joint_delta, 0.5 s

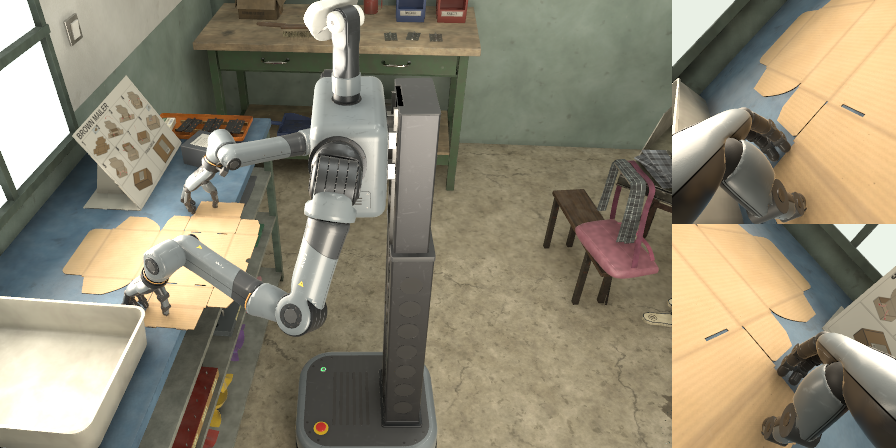R joints -2 39 -20 115 24 -67 22, 503 -264 860, -9 -2 -100, 98 17 -10, 52, tips 17 13 123, 27 81 125, 6 81 124, -16 81 121. L joints 10 30 -27 106 24 -69 15, 548 179 859, -9 3 -100, -93 34 9, 52, tips 17 -13 123, 27 -81 125, 6 -81 125, -16 -81 121. Torso joints 727. Base. Camera 38 1290 1981, 3 -79 -61, -100 -2 -2

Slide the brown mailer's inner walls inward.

R490499501508493499506499t500500500i500498499r500500500 L495501499505499497501499t500500500i500502500r500500500 B500500500
